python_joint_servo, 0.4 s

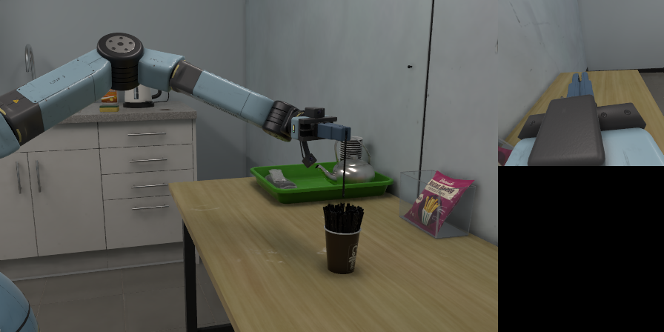R joints -87 64 -63 85 -51 48 120, 813 479 1051, 86 -50 0, -50 -86 0, 5. Camera 1141 -512 1217, -48 85 -22, 87 49 0
arm.servo_j([-1.518, 1.126, -1.103, 1.489, -0.889, 0.837, 2.092])
arm.gripper.move(0.005)

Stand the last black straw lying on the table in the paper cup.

arm.servo_j([-1.515, 1.154, -1.097, 1.495, -0.884, 0.829, 2.120])
arm.gripper.move(0.007)
